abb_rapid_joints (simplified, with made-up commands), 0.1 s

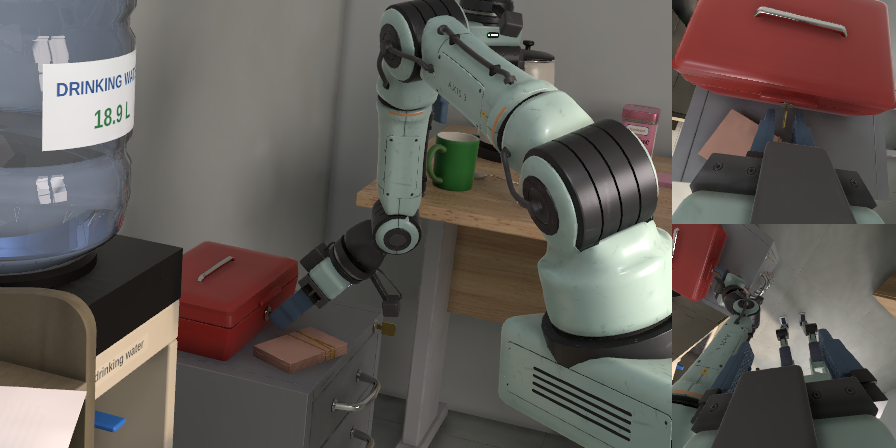R joints -52 33 -22 84 -10 70 35, 361 41 361, 0 0 -100, 0 -100 0, 94. L joints -7 60 -10 96 -115 42 150, 478 240 38, 48 47 -74, 70 -72 0, 27. Torso joints 288. Camera -888 867 660, 85 -43 -30, -43 -90 9
T_ROB_R: MoveAbsJ [-51.6,32.5,-22.0,83.7,-10.2,69.8,34.8], v10, fine, tool0;
T_ROB_R: g_MoveTo 94.0;
T_ROB_L: MoveAbsJ [-6.6,60.3,-9.9,96.4,-115.3,42.2,150.4], v10, fine, tool0;
T_ROB_L: g_MoveTo 26.7;
Set_torso [287.9];

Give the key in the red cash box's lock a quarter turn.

T_ROB_L: g_MoveTo 0.0;
